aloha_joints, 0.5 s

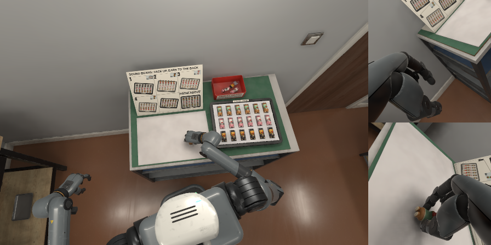R joints -16 36 -24 125 30 -52 -23, 424 -179 913, 16 -6 -99, 63 77 6, 6, tips 16 31 123, 25 63 125, 6 44 72, -13 40 63. L joints -39 64 27 131 84 -58 -23, 387 401 1065, -1 -1 -100, -83 56 0, 19, tips 17 -22 124, 26 -71 125, 6 -43 75, -13 -41 67. Torso joints 812. Base. Camera 129 -20 2093, 33 -13 -93, -39 -92 -1
[-0.678, 1.111, 0.477, 2.280, 1.461, -1.019, -0.399, 0.20, 0.017, -0.022, 0.124, 0.026, -0.071, 0.125, 0.006, -0.043, 0.075, -0.013, -0.041, 0.067, -0.288, 0.627, -0.423, 2.180, 0.519, -0.904, -0.393, 0.06, 0.016, 0.031, 0.123, 0.025, 0.063, 0.125, 0.006, 0.044, 0.072, -0.013, 0.040, 0.063, 0.812, 0.000, 0.000, 0.000]

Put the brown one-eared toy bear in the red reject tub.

[-0.676, 1.113, 0.478, 2.281, 1.462, -1.021, -0.396, 0.20, 0.017, -0.022, 0.124, 0.026, -0.071, 0.125, 0.006, -0.044, 0.074, -0.013, -0.041, 0.066, -0.230, 0.691, -0.266, 2.276, 0.648, -1.054, -0.334, 0.00, 0.019, 0.040, 0.121, 0.024, 0.053, 0.122, 0.006, 0.044, 0.066, -0.013, 0.041, 0.057, 0.811, 0.000, 0.000, 0.000]
